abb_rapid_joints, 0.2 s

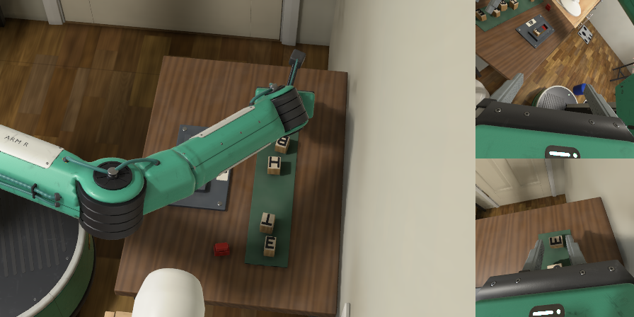R joints 88 40 -104 70 -46 46 -61, 765 -196 61, 24 66 -71, 94 -34 0, 40. L joints 59 32 -38 107 -75 88 -6, 523 55 241, -18 -75 -63, -92 -9 38, 110. Torso joints 578. Base. Camera 425 -1118 1340, 14 52 -84, 97 -25 1
T_ROB_R: MoveAbsJ [88.4,39.9,-104.0,69.8,-46.1,45.7,-61.3], vmax, fine, tool0;
T_ROB_R: g_MoveTo 39.9;
T_ROB_L: MoveAbsJ [59.4,31.6,-38.4,107.0,-75.2,88.3,-6.5], vmax, fine, tool0;
T_ROB_L: g_MoveTo 110.0;
Set_torso [577.7];
Set_base [0.0,0.0,0.0];

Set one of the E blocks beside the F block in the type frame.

T_ROB_R: MoveAbsJ [87.1,39.4,-103.7,69.8,-46.4,43.2,-61.3], vmax, fine, tool0;
T_ROB_R: g_MoveTo 42.9;
Set_base [0.2,0.1,0.0];
